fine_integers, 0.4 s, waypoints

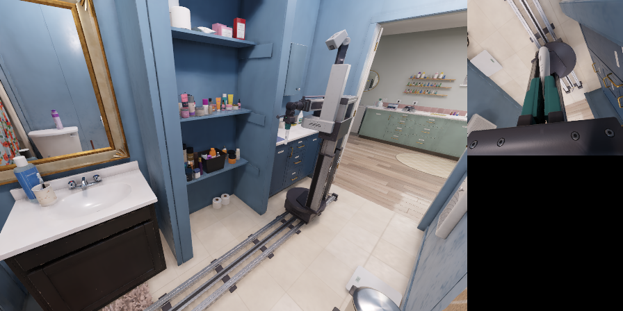R 167 399 353, 0 0 -100, 89 -45 0, 5. Base. Camera -533 1779 754, 63 -65 -42, -71 -71 3
16718,39860,35272,-26723,-16485,-5,471,0,0,0

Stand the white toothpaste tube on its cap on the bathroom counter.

16683,39807,35299,-26723,-16484,-9,0,-1184,-10652,-4
